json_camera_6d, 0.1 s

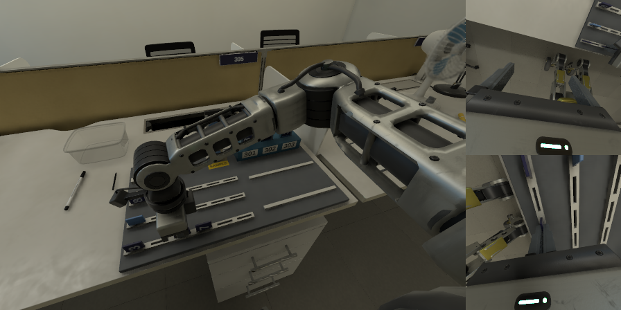R -119 172 430, 0 75 66, -30 -63 71, 3. L -379 85 138, 0 74 67, 95 -21 23, 110. Base. Head -18 42. Camera 459, 0 -74 -67
{"right": {"position": [-0.119, 0.172, 0.430], "rotation": [-0.952, 0.204, -0.227, -0.305, -0.633, 0.712], "gripper": 0.003}, "left": {"position": [-0.379, 0.085, 0.138], "rotation": [-0.308, -0.637, 0.706, 0.951, -0.206, 0.229], "gripper": 0.110}, "base": [0.000, 0.000, 0.000], "head": [-0.313, 0.734]}

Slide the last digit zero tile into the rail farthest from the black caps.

{"right": {"position": [-0.119, 0.165, 0.423], "rotation": [-0.952, 0.204, -0.227, -0.305, -0.633, 0.711], "gripper": 0.000}, "left": {"position": [-0.379, 0.085, 0.138], "rotation": [-0.308, -0.637, 0.706, 0.951, -0.206, 0.229], "gripper": 0.110}, "base": [0.000, 0.000, 0.000], "head": [-0.313, 0.734]}
